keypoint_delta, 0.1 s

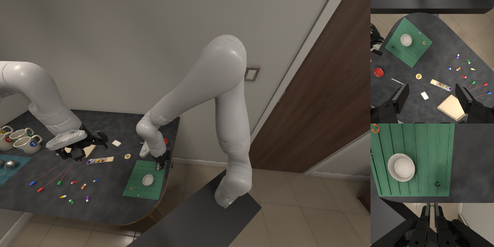R -121 631 322, 3 100 0, 11 0 99, 8. L -374 433 272, 0 100 0, -83 0 -56, 85. Camera 709, 0 70 71, 100 0 0

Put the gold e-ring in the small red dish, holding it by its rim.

R481497560521498503520499494 L500500500
